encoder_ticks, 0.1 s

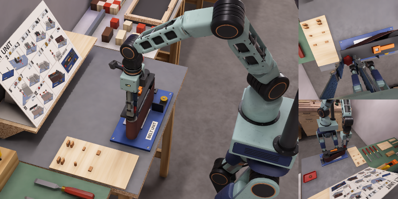R joints -45 30 -40 108 25 51 172, 478 107 168, 0 1 -100, 1 -100 -1, 34. Torso joints 404. Base. Camera 96 1234 1400, 19 -68 -71, -95 -30 3
1540,2388,1597,3278,2329,2627,4009,34,404,0,0,2048

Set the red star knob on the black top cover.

1466,2426,1496,3279,2401,2647,4015,47,404,0,0,2048
